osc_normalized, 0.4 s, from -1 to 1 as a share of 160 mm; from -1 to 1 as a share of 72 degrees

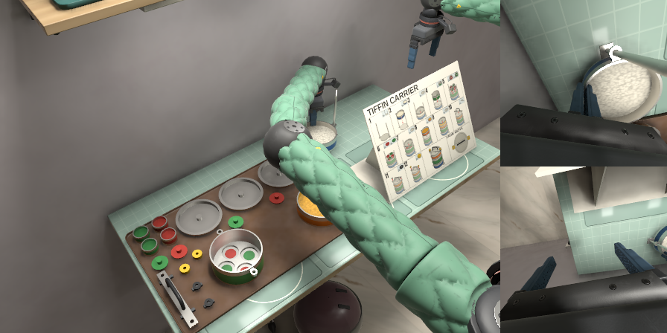R 732 -520 240, 0 0 -100, 1 100 0, 110. L 917 -196 48, -2 1 -100, -85 53 2, 4. Base. Camera 65 690 946, 61 -42 -67, -62 -78 -8

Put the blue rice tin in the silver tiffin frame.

[0.003, 0.000, -0.002, 0.000, 0.000, 0.000, -1.00, -0.002, -0.006, 0.023, 0.000, 0.000, 0.000, 1.00, 0.000, 0.000, 0.000]
